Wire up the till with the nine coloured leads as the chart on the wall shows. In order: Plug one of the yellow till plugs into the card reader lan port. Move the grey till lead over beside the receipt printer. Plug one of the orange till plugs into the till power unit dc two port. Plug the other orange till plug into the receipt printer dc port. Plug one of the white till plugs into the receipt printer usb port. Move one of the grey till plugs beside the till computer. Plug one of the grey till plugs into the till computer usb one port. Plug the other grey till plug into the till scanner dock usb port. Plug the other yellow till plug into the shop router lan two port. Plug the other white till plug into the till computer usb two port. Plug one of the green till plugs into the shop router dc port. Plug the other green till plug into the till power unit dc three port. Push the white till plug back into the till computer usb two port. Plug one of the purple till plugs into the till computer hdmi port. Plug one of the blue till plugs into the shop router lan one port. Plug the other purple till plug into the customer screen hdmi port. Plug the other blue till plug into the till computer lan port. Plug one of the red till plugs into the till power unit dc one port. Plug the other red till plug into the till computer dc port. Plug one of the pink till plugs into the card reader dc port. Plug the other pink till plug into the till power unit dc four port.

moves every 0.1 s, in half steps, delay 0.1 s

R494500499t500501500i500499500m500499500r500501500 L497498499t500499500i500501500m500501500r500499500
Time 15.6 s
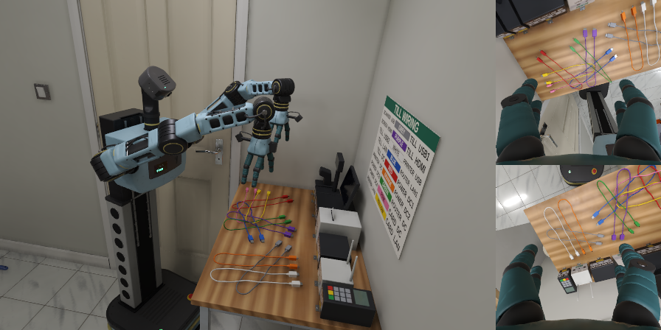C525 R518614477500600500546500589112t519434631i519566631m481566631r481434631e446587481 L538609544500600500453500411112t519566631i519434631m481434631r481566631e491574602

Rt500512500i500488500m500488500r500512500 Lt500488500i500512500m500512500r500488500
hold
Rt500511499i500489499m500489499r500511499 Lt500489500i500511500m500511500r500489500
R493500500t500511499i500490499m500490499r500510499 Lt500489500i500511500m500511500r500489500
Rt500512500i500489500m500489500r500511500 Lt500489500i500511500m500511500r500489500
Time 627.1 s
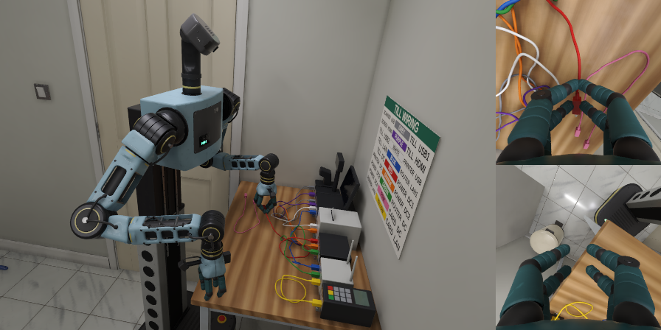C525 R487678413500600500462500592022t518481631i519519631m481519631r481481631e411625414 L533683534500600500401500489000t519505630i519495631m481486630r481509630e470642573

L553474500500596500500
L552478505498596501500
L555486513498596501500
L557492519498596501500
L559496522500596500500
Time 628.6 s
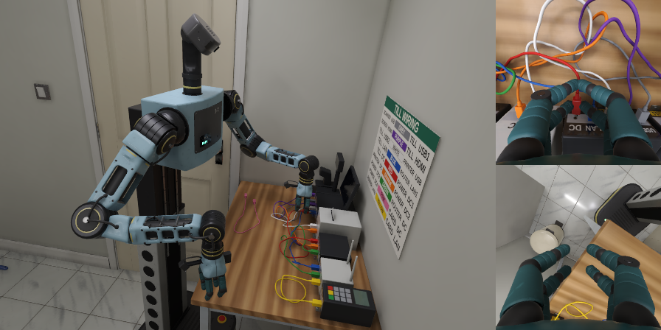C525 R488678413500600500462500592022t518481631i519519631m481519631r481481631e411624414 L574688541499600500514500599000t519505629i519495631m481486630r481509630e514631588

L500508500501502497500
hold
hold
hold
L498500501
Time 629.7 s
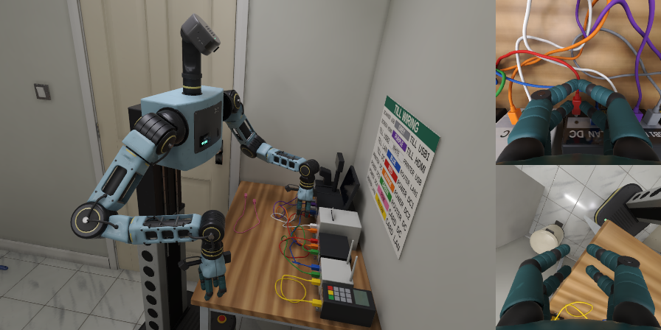C525 R487678413500600500462500592022t518481631i519519631m481519631r481481631e411624414 L574690540500600500515500599000t519504629i519495631m481486630r481509630e514631587

hold
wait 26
L506500498501494502500
L512500496501490502500
L517500496501490502500
L518500497
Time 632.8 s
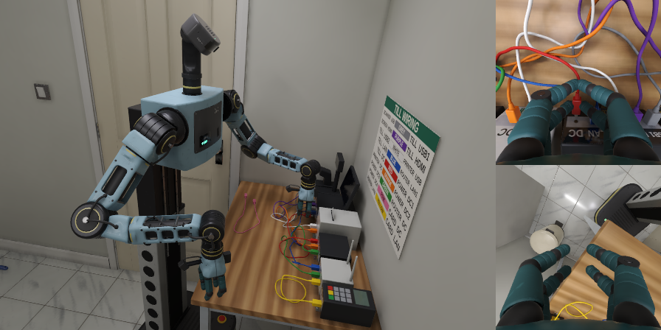C525 R487678413500600500462500592022t518481631i519519631m481519631r481481631e411625414 L576690540499600501512499599000t519504629i519495631m481486630r481509630e515631586

L516500499
L513500498
L512498499
L510500500
L512498499
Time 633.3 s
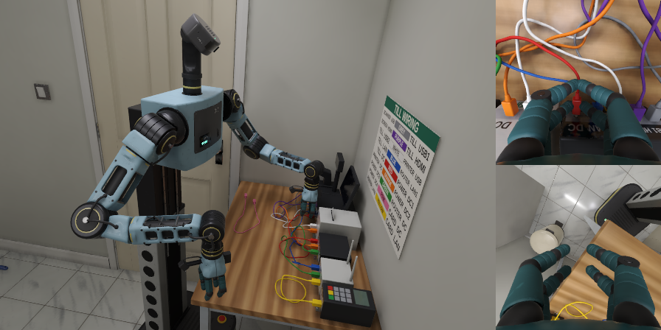C525 R487678413500600500462500592022t518481631i519519631m481519631r481481631e411624414 L579690539499600501510499599000t519504629i519495631m481486630r481509630e517631583

L512498499
L514498500
L516498499
L519500499
L520498498
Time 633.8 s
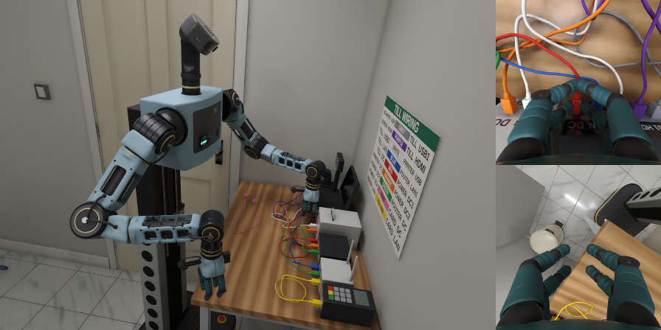C525 R487678413500600500462500592022t518481631i519519631m481519631r481481631e411625414 L580690539498600501511499599000t519504629i519495631m481486630r481509630e519630582

hold
hold
hold
hold
L504500502t500476484i500538468m500539473
L497500502t500483490i500529479m500531482r500472482
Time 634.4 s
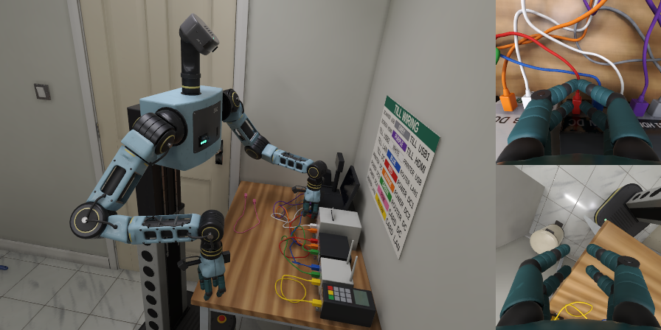C525 R487678413500600500462500592022t518481631i519519631m481519631r481481631e411625414 L581690539498600501511499599000t519504629i519495631m481486630r481509630e519630581

R503500501 Lt500499498i500507494m500513494r500491495
L497496502t500511502i500490500m500499500r500506501
L491476504499498498500t500513502i500487501m500496501r500508502
L480454506499492498500t500512502i500485502r500508502
L449440518499472498500t500505501i500492501r500505501
